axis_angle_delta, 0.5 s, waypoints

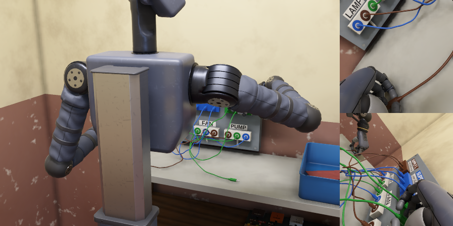R 592 -173 207, 27 32 -91, 5 94 34, 6, tips 17 32 106, 18 62 108, 6 43 74, -10 39 65, -21 39 59. L 444 264 -5, 7 6 -100, -88 47 -3, 0, tips 17 -37 104, 19 -57 107, 6 -43 65, -10 -40 59, -21 -40 53. Base. Camera -971 -456 673, 90 34 -28, 35 -94 -2

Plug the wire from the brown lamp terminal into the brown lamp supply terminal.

right position: 0.0 0.0 0.0; gripper: 0.0; thumb: 0.0 0.5 0.0; index: 0.1 -0.8 0.0; middle: 0.0 0.0 0.0; ring: 0.0 0.1 0.1; little: 0.0 0.0 0.0
left position: 0.2 0.1 3.0; rotation: 0.60 0.77 0.22 0.2; thumb: 0.3 -2.0 -1.2; index: 0.5 2.1 -1.5; middle: 0.0 -0.1 -0.2; ring: 0.0 -0.2 -0.2; little: 0.0 -0.1 -0.2
base: 0.0 0.0 0.0
